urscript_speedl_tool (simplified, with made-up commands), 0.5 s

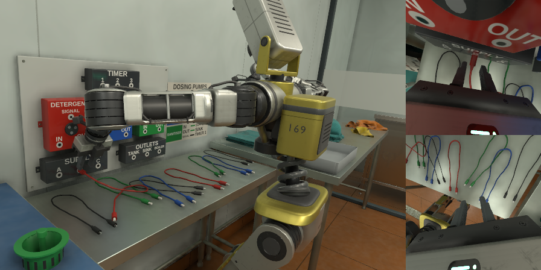R 187 181 1256, -30 93 -21, 16 26 95, 30. L -371 352 896, -38 88 29, 60 0 80, 30. Base. Camera 460, 2 24 97, 100 -8 0

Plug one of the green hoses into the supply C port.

right: speedl(in_tool([0.000, 0.000, 0.000, 0.00, 0.00, 0.00]), a=5)
right: rq_move(186)
left: speedl(in_tool([-0.080, 0.042, -0.089, 0.54, -0.45, -1.39]), a=5)
left: rq_move(185)
set_base([0.000, 0.000, 0.000])
